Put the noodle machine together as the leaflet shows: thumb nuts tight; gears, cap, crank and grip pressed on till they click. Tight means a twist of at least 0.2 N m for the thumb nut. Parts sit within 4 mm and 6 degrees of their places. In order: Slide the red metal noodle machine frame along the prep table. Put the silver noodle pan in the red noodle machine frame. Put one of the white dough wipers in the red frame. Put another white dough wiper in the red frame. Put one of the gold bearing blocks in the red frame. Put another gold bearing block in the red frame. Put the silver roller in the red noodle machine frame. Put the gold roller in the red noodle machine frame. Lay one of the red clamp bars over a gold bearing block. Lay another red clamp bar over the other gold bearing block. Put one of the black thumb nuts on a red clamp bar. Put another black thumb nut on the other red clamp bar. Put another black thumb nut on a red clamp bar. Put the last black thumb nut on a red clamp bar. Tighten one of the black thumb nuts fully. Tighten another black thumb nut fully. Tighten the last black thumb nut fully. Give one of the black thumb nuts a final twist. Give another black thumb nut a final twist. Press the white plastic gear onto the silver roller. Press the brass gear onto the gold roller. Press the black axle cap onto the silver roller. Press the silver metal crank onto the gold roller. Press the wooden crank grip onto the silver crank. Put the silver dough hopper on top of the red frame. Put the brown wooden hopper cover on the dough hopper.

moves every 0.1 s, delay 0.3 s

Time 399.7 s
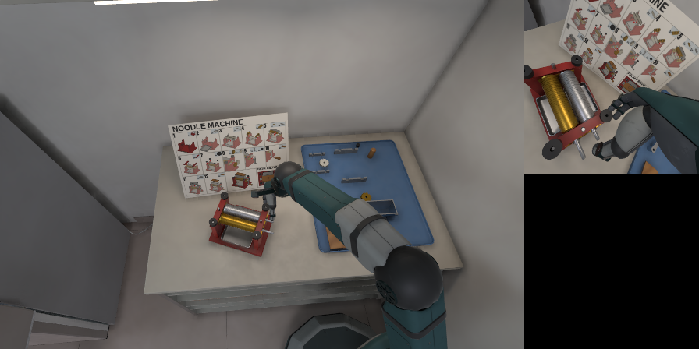C559 R514714349483590459503542591062t515509625i525591625m506582625e565618273

R477499504505456491500i500501500
R486499500503477496500
R497500500501493499500i500502500
hold
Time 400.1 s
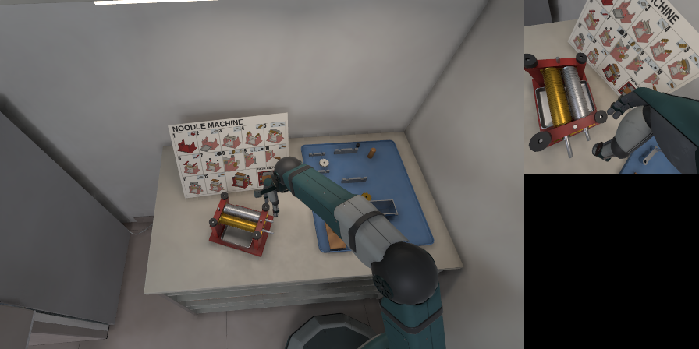C559 R512713353514592463461539583058t515509625i524582625m506584625e560623278

R499500500
R496500492501488498500
R490500480504466494500
R495500476506451491500
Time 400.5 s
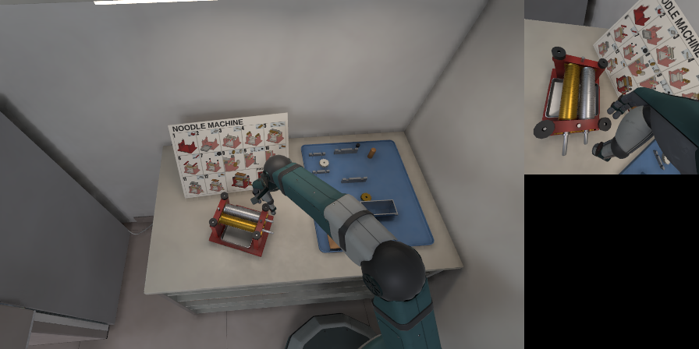C559 R510713354520592467452539579060t515509625i524584625m507584625e559624279

R510502483507449490500
R515502496503472494500
R504502507498511502500
R498502512494541508500
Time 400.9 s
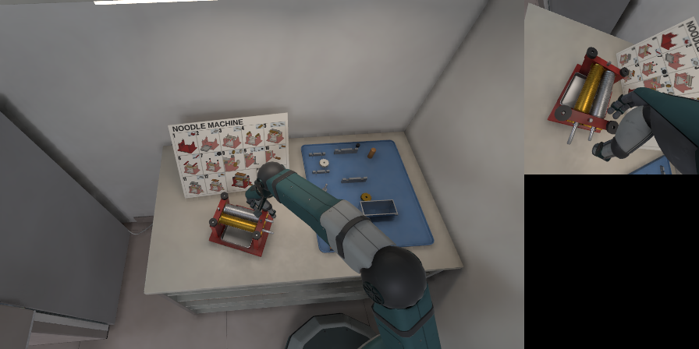C559 R509713347541591488423541549060t515509625i524584625m507584625e559621274

R503501513493554510500m498497500
R511500510493556511500m498497500
R514501507493556511500m498495500
R514501501493555511500m499494500
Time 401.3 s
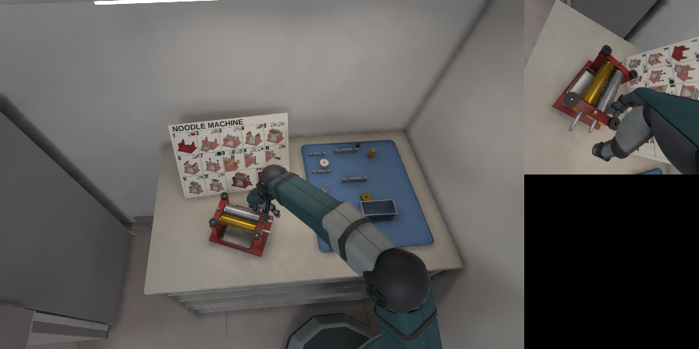C559 R510714349534592479433540562061t515509625i524584625m508587625e560622276

R513501492493554511500m500495500
R512500494i498495500m501500500
R511499508501494498500i498492500
R499498517504463492500i499492500m500502500
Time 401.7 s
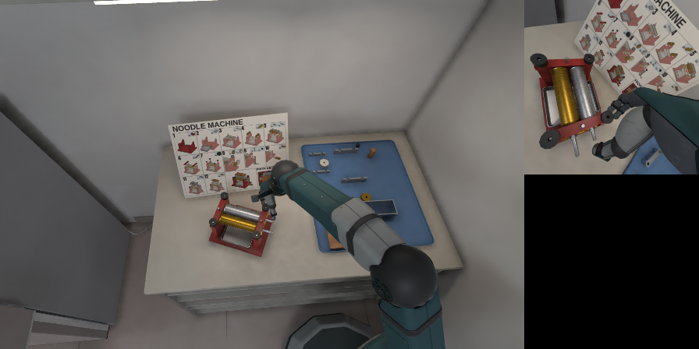C559 R513714349488590458497542591062t515509625i525590625m506582625e564619274

R481499513505449489500i500497500
R472500497506443489500i500501500m500501500
R475500480507442489500
R491500475507444490500
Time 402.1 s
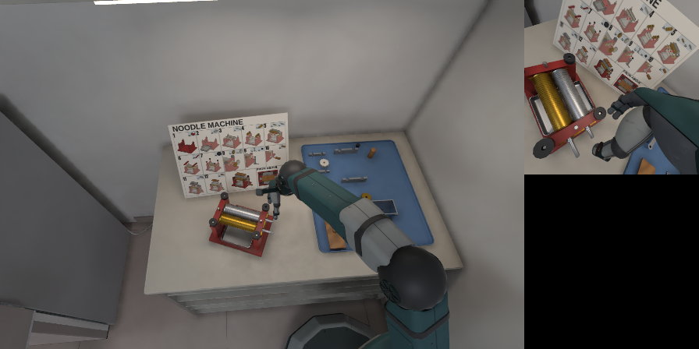C559 R513713353509592461468540586058t515509625i523582625m506584625e562622278

R511501483507448490500
R515502496504472494500
R504502507498511502500
R498502512494542508500
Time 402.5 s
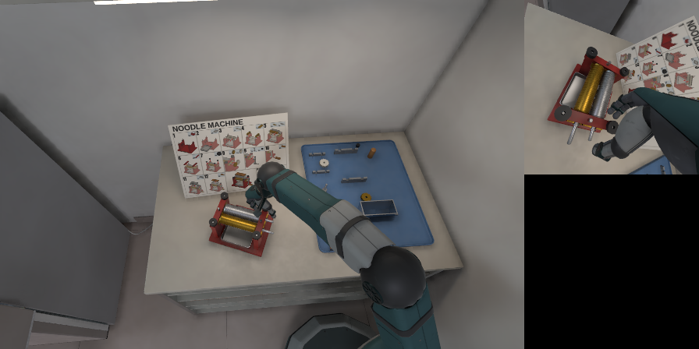C559 R509714347541591488423541549059t515509625i523584625m506584625e559621274

R503501513493554510500m498497500
R510500510493556511500m498496500
R514500507493556511500
R514501501493555511500m499494500
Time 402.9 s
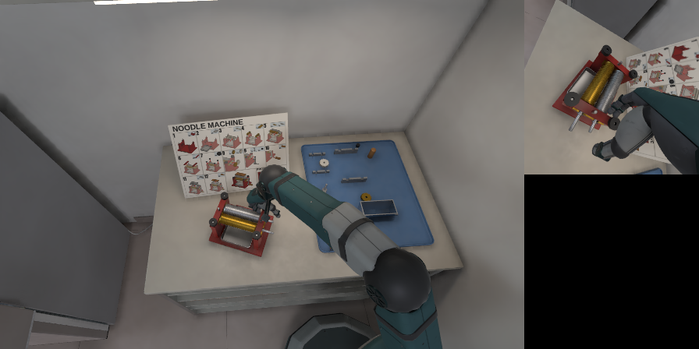C559 R510714349534592479433540563061t515509625i523584625m508587625e560622276

R513501491493554511500
R512500494i499496501m501500500
R511499508501494498500i499492501m500502500
R499499517504463491500i499492501m500502500
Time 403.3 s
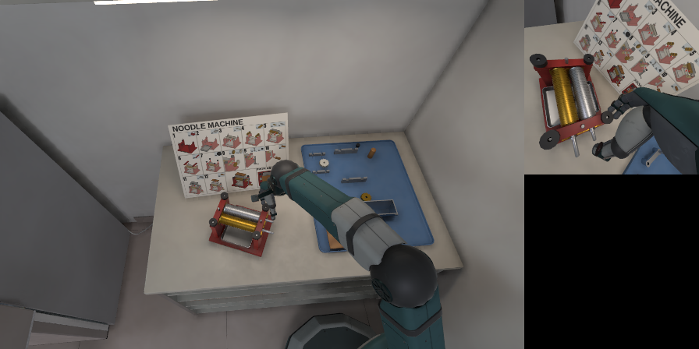C559 R513714350493591458489541591061t515509625i525589625m506583625e564619274

R481499513505448489500i500497500
R473500497506443489500i500501500
R476500480507442490500
R491500476507444490500
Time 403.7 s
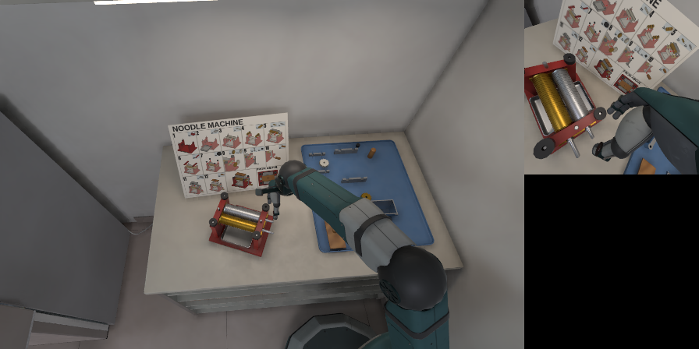C559 R513714353509592461468540586059t515509625i523582626m506584625e562622278

R510501483507448490500
R515502495503472494500
R504502506498512502500
R498502512494542508500
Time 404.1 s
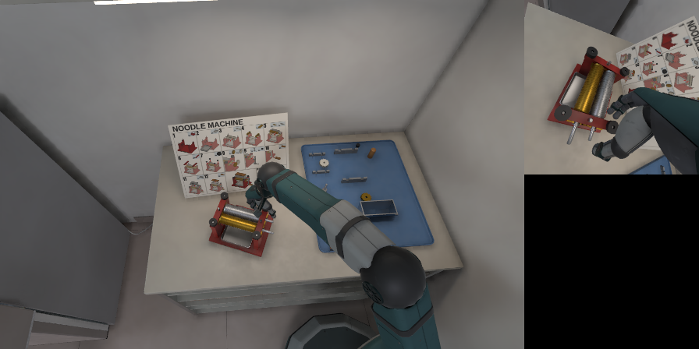C559 R509714347541591488423541549059t515509625i523584626m506584625e559621274

R503501514493554510500m499496500
R511500511493556511500m499496500
R514500507494556511500m499495500
R514501500494555511500
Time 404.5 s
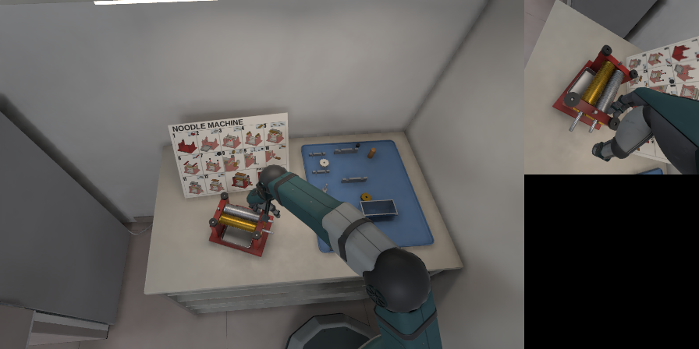C559 R510714349534591478433540563061t515509625i523584626m507587625e559622276

R513501491493554511500m499496500
R512500494i499495500m500500499
R511499509500494498500i499492500m500502500
R499498517504463491500i499491500
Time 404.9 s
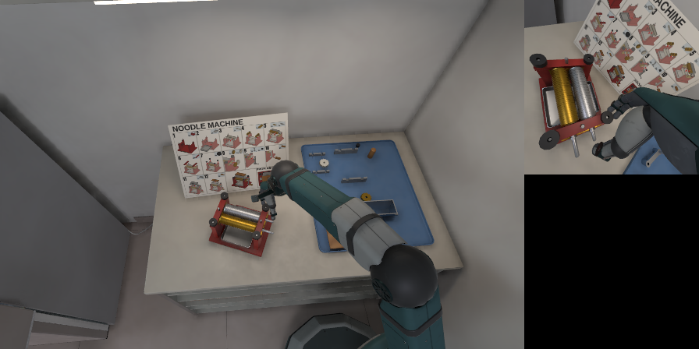C559 R513714350493591459489540591061t515509625i525589625m506583625e564619274

R481499513506448489500i500497500
R476500504505456491500i500501500
R486500500502477496500
Ri500502500
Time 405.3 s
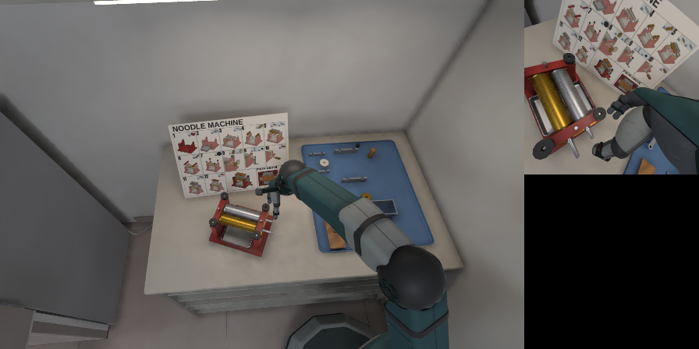C559 R515714353503591460476540589059t515509625i524582625m506584625e562622278

R500499500
R499500499500500500500
hold
R501500500
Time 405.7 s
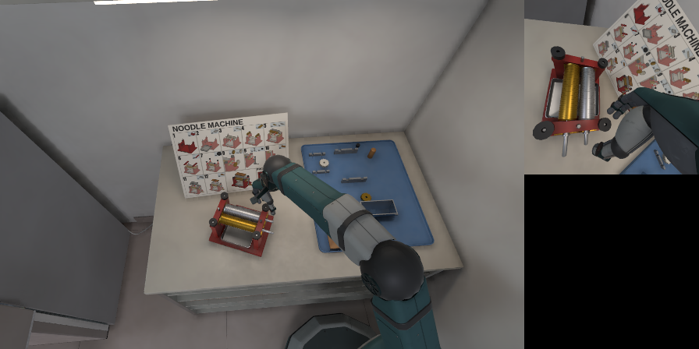C559 R510714354520592466453539579060t515509625i524584625m506584625e559624279

R497499493502488498500
R490500480504465494500
R495501476506451491500
R510502483507449490500
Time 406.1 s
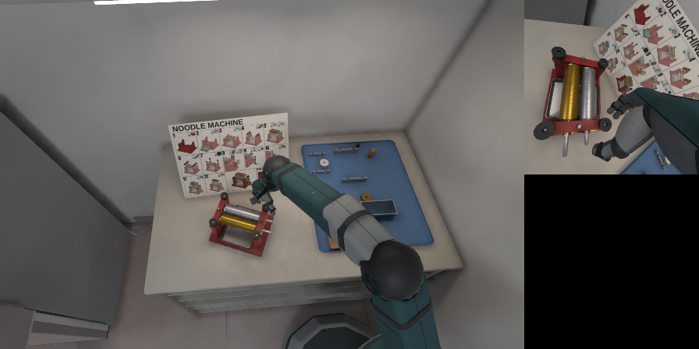C559 R510714353521592467452539578060t515509625i524584625m506584625e559624278

R515502496504472494500
R504501507498511502500
R498502512494542508500
R503502514493554510500m499496500
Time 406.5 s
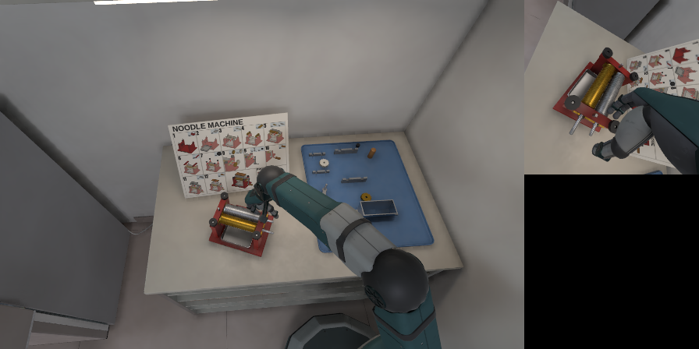C559 R512714347545589498417542538061t515509625i524584625m507587625e559620273

R511501510493556511500m499496500
R514501507493556511500m499495500
R514501500493555511500
R512500491493554511500i499497500m499496500
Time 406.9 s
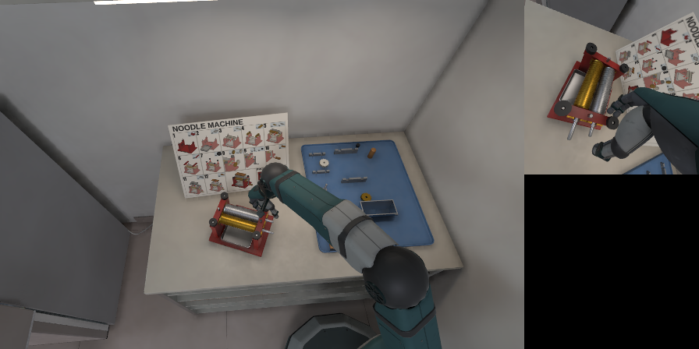C559 R511714350526592471445539574061t515509625i524584625m507587625e560622276

R511499494496532506500m500501500
R511499509500494498500i498492500
R499499517504463491500i499491500
R481499513506448489500i499496500
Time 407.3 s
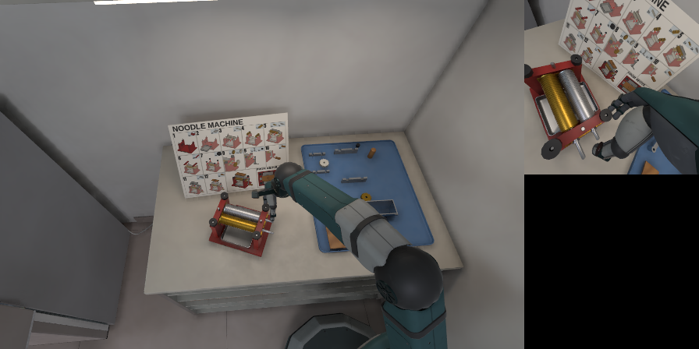C559 R514714349483590459503542591062t515509625i525591625m506582625e565618273

R472499497506443489500i500501500
R476500480507442489500
R492501476507444490500
R511501483507448490500
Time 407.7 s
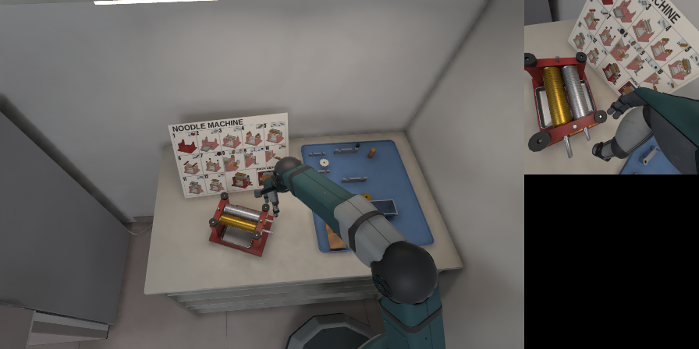C559 R512714353515592464460539583058t515509625i523582625m506584625e560623278

R514502495503472494500
R503502506498512502500
R499502512494542508500
R504501514493553510500m499496500
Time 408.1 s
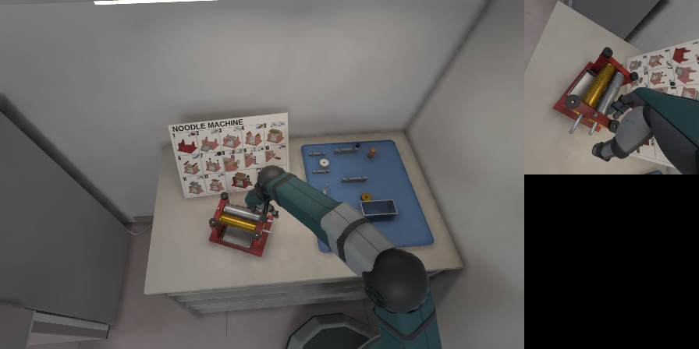C559 R512714347545589497418542538061t515509625i523584625m507586625e559621273

R510501510493556511500
R514501507493556511500
R514501500493556511500m499494500
R513501491494554511500m499496500
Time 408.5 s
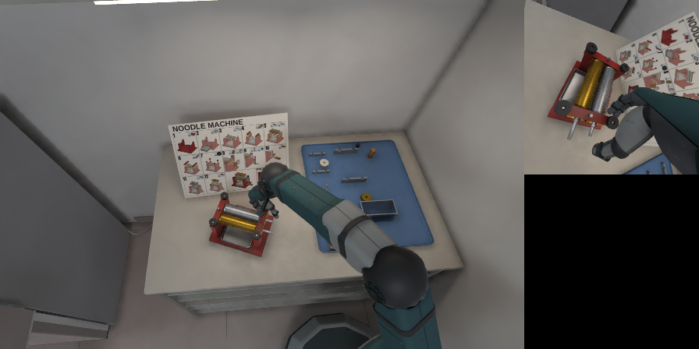C559 R511714350526592470445539573061t515509625i523584625m507587625e560622276

R512499494m499500500
R511498508500494498500i499493501m500502500
R499499517504463491500i499491501
R481500513505448489500i500496500
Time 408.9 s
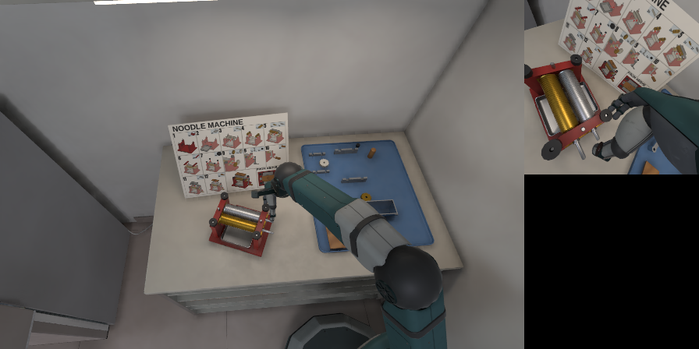C559 R514714349483590459502542591062t515509625i525591625m506582625e565618273

R473499497506443489500i500500499
R476499480507442489500i500502500
R491501476507444490500
R510502483507448490500
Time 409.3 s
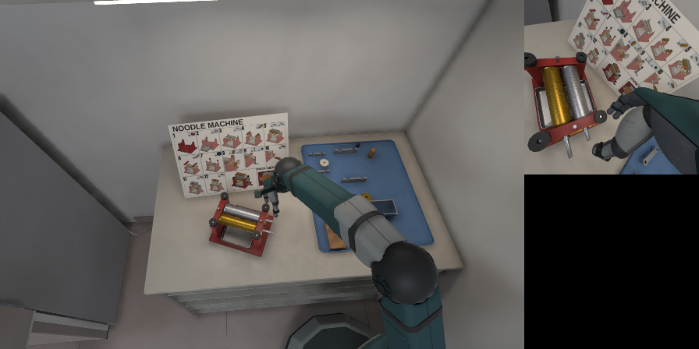C559 R512714353515592463460539583059t515509625i524582625m506584625e560623278

R515502496504472494500
R504501506498512502500
R499502512494542508500
R504501514493554510500m498496500
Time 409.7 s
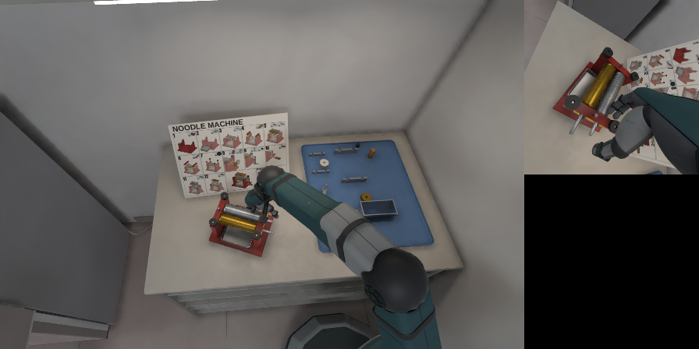C559 R512714347545589497418542538061t515509625i524584626m507586625e559621273

R511500511493556511500
R514500507493556511500
R514501501494555511500m499494500
R513501492494554511500m499495500
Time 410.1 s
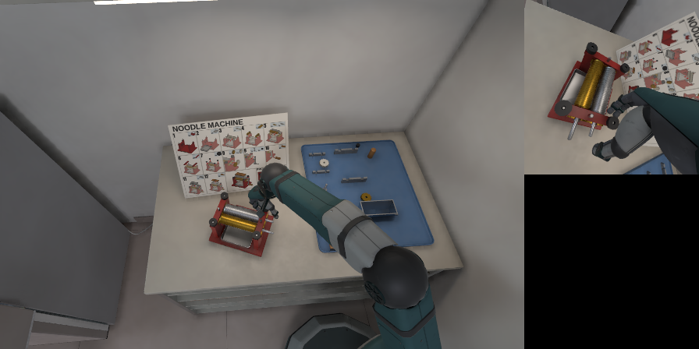C559 R511715350526592470445539574062t515509625i524584626m507588625e560622276

R513497490495541508500i498495500m501500500
R514493497497518503500i498491500m501502500
R511492504499502500500i499490500
Ri500496500
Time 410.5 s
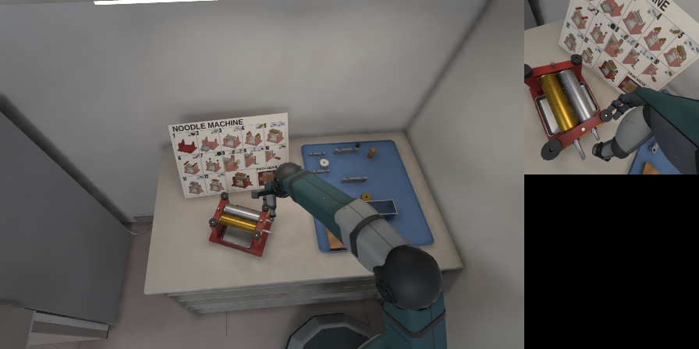C559 R514715349483589459503542591062t515509625i525592625m506582625e565618273

R503499502500500500500i500501500
R501500500
hold
R500497500
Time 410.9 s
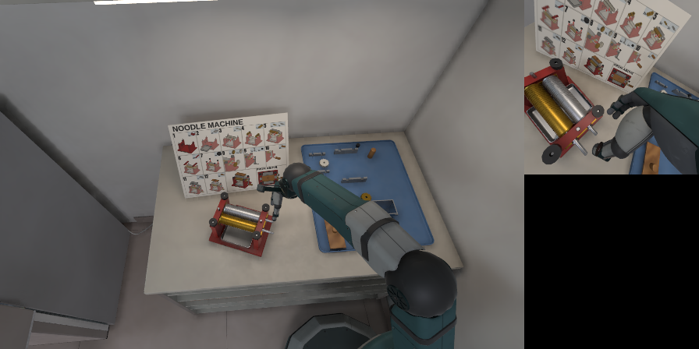C559 R517712349479589459509543590059t515509625i523582625m507584625e566618272

R500492500
R500491500
hold
hold
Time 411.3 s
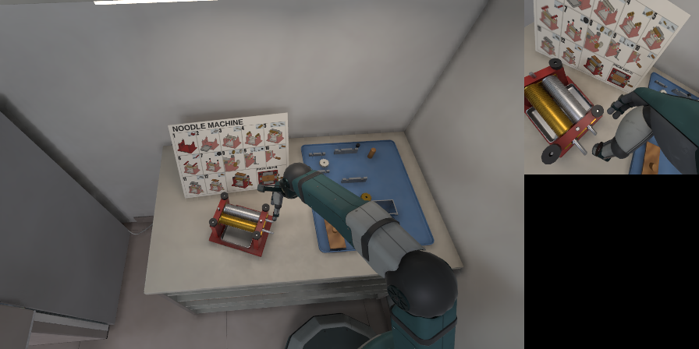C559 R517711349479589459509543590059t515509625i524584625m507584625e567617272

hold
Rt500499500i500502500m500499500
Rt500495500i498507501m499488496
Rt500487501i495515501m498470481
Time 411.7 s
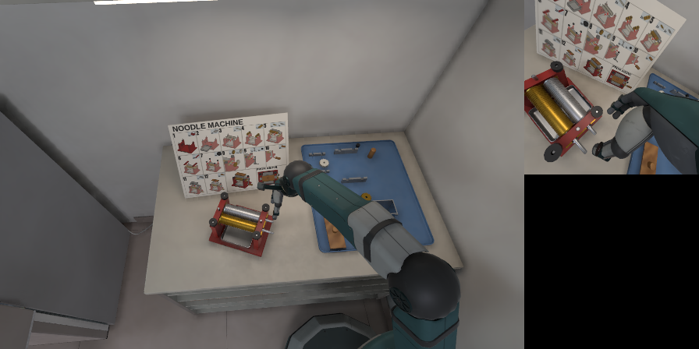C559 R517710349479589459509543590059t515509625i524584625m507584625e567617271

Rt500482499i494517499m499464462
Rt501484498i494513497m501473459
hold
Rt500495499i498505498
Rm500499494
